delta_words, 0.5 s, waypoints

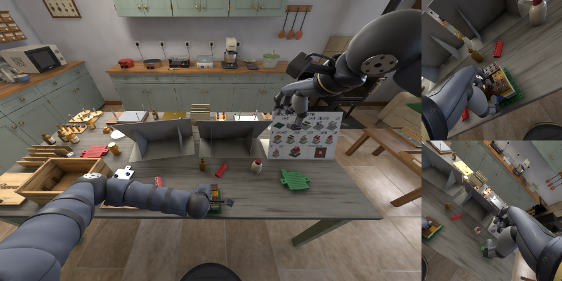R 204 231 327, 0 100 0, -13 0 99, 27, tips 16 18 107, 16 76 107, 7 43 74, -10 40 66, -21 39 59. L -10 640 283, 9 100 -1, 1 -1 -100, 16, tips 18 -25 107, 18 -67 108, 6 -45 63, -10 -43 56, -22 -42 51. Base. Head 0 43. Camera 710, 0 68 73, 100 0 0

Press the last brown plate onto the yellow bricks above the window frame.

R away 1 open 1t500499500i500500500m500500500r500500500l500500499 L left 1 down 6 tipaway 0 close 15t500491497i502510496m500500501r500501500l500500500 B500500500 E501500
